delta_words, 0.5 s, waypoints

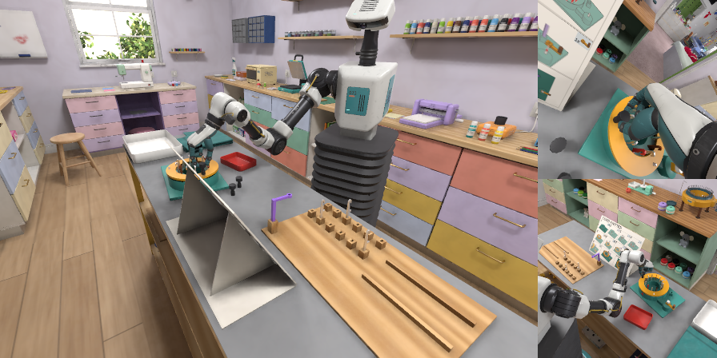R -238 385 864, 0 100 1, -87 1 -48, 9, tips 15 30 124, 15 65 125, 7 43 69, -10 40 61, -21 40 55. Base. Camera 504, 0 46 89, 100 -1 0

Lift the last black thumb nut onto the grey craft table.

R up 3 ccw 62 close 9t502521493i503480493m500500497r500500497l500501497 B500500500
